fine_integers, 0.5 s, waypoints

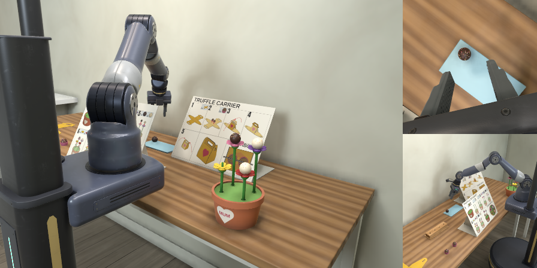R 604 402 164, 24 30 -92, 78 -62 0, 46. Base. Camera -422 -689 475, 75 60 -27, 63 -78 2
60436,40183,16362,-26309,-12744,-5256,4641,0,0,0

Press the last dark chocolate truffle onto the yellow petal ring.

61887,44100,8848,-25695,-13549,-5195,4641,11,-24,0
